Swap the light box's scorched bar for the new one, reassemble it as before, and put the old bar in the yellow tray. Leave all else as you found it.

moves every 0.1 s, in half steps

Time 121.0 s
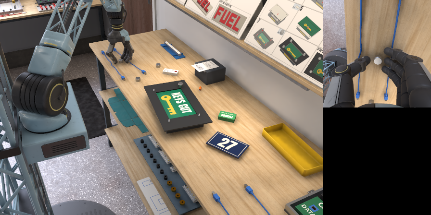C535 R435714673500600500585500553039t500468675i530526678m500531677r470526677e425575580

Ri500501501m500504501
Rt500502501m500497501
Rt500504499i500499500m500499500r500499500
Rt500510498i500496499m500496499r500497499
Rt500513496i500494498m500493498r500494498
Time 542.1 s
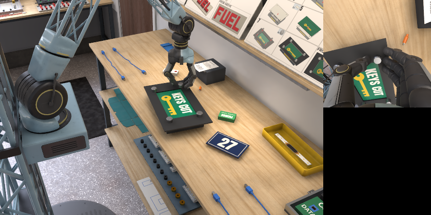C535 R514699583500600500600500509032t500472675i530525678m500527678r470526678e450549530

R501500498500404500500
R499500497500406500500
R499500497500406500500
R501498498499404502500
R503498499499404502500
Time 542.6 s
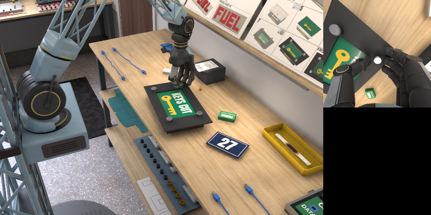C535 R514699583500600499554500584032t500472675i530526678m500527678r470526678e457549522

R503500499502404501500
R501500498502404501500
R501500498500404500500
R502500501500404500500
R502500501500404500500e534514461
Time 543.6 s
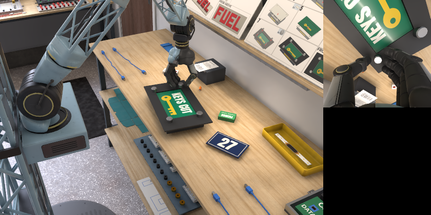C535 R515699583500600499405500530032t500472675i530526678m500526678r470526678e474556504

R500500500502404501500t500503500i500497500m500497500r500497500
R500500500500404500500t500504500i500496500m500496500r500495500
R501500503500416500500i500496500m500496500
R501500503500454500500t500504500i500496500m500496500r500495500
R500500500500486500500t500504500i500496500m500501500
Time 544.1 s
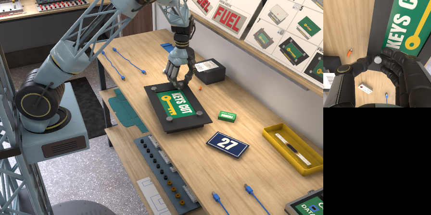C535 R515699583500600500410500457025t500475675i530522678m500524678r470521678e481562496

Rt500501500i500501500m500499500r500501500
Rt500502500i500500499m500498500r500500499
Rt500505498i500498499m500495499r500498499
Rt500510496i500495498m500493497r500494498
R500500500500516500500m500493498
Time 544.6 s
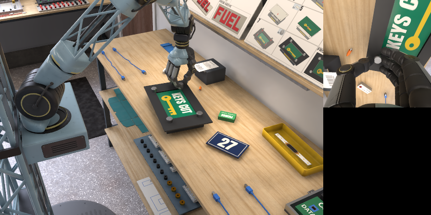C535 R515699583500600500410500456019t500480674i530519677m500523678r470518677e481562496

R501500498500552500500i500496499m500493498r500496499
R500500500500584500500t500501500i500500501m500495499r500500501
R498500499500596500500t500498501i500502501m500496499r500502501
R498502499500596500500
R501502498500596500500t500499501i500501501
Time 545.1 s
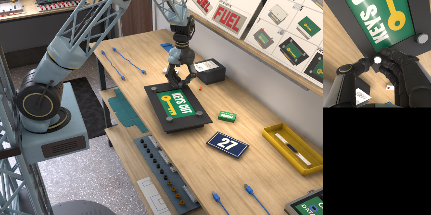C535 R515699583500600500406500535019t500480674i530518677m500522678r470517677e474556503

R501502498500596500500t500501500
R500502500500596500500
R498502499498596499500
R498500499498594499500
R498500499500594500500
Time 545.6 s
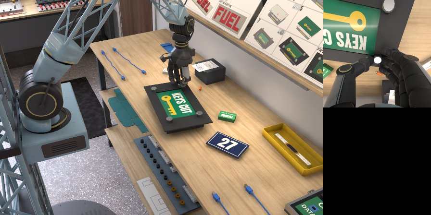C535 R515699583500600500470500595020t500480675i530518678m500523678r470517677e465551513

R500502500500596500500
R499502502500596500500
R497502501500596500500m500496500
R497502501499596502500
R497502501499596502500
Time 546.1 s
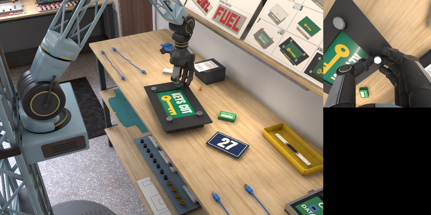C535 R514699583500600500557500582020t500479675i530518678m500522678r470517677e458549522

R499502502500596500500r500499500
R499502502500594500500
R499502502500594500500
R499502502500596500500e480500528
R499502502500596500500
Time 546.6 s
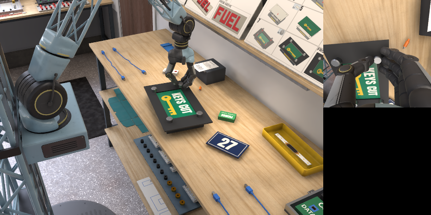C535 R514699583500600500600500505020t500479675i530518678m500523679r470516677e451548529

R501502503498596499500
R502502501498596499500
R502502501500596500500
R500502500500596500500
R500502500500596500500t500503500i500499500
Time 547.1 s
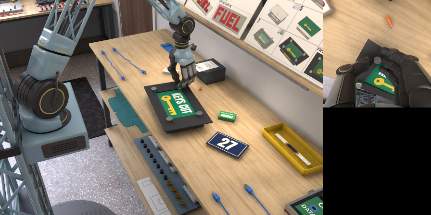C535 R514699584500600500565500424020t500479675i530518678m500523679r470516677e445549538

R500502500500594500500
R500502500499594502500m500494498
R500502500499596502500t500504499i500498500m500493498r500499500
R502502501498596499500t500506498i500498499r500498500
R500502500498578499500i500498499m500492498
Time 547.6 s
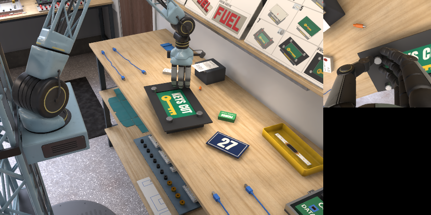C535 R515699583500600500489500401020t500480675i530516677m500523679r470516677e438551547

R499502502500540500500t500507497i500498499m500491497r500497499
Rt500505499m500492498r500498500
Rt500504499r500499500
R497502501t500503499
Rt500502499m500495499
Rt500500499m500499500
Rt500499500i500501500m500501500r500501500
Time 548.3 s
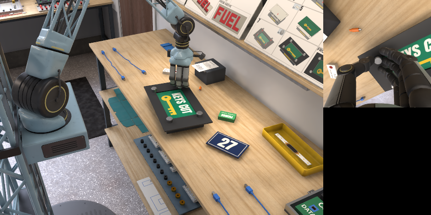C535 R515699583500600500472500404020t500481675i530514677m500524679r470513677e436552549

hold
Rt500499500i500502500m500501500r500502500
Rt500498500i500502500r500502500
Rt500495500i500505500m500504499r500505500
Rt500490501i500510501m500507499r500511501
Ri500510501m500505499r500511501
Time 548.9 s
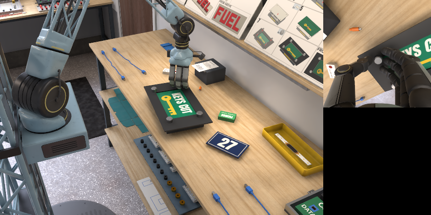C535 R515699584500600500472500404030t500476675i530520677m500529679r470519677e437552549

Rt500494501i500508501m500501499r500509501
Rm500498500
Rm500497500
R500488500500498500500t500496500i500504500m500501500r500504500
R500462500500496500500t500493500i500507500m500505500r500507500
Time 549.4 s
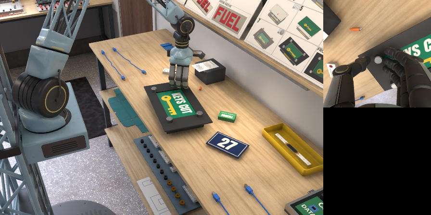C535 R515697584500600500473500404038t500469676i530529678m500530678r470529678e436551549

R493446497500490500500t500490500i500510500m500509500r500510500
R482450491500482500500t500490500i500511500m500510500r500510500
R460460481500470500500t500492500
R429470468500460500500r500504500
R405472457500452500500
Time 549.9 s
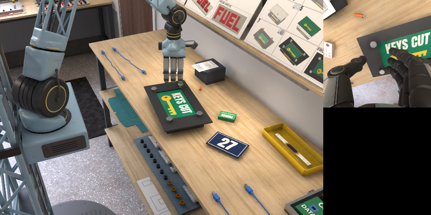C535 R506687580500600501495501400059t500458676i530540678m500540678r470539678e428542538

R393472451498448499500t500499500
R389474450497446501500
R388472451499444502500
R391472450499444502500
R391472450497446501500
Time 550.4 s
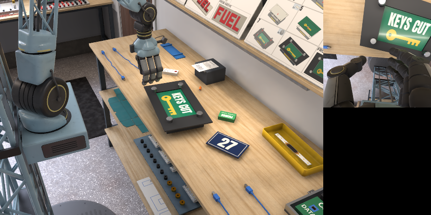C535 R474679564501600501549500413060t500458676i530541678m500541678r470540678e411529513

R401476457497452501500
R423482466499462502500
R451488477498476504500
R477494492498490504500
R496500500
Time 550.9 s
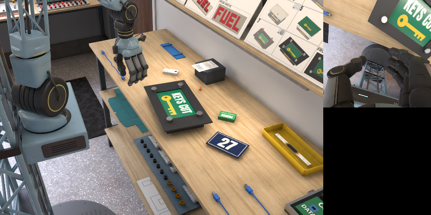C535 R459675558500600500569500428060t500458676i530541678m500541678r470540678e402525496

R502502501499500502500
hold
hold
hold
hold
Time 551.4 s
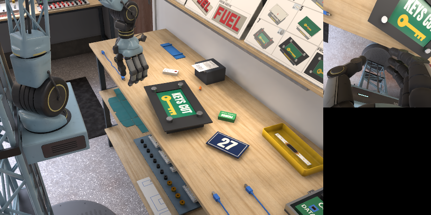C535 R459675558500600500569500428060t500458676i530541678m500541678r470540678e402525497

hold
hold
hold
hold
hold
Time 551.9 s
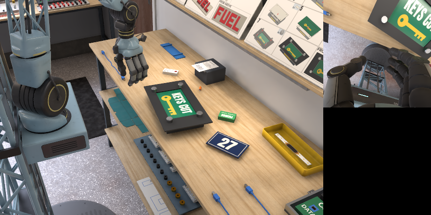C535 R459675558500600500569500428060t500458676i530541678m500541678r470540678e402525497

done
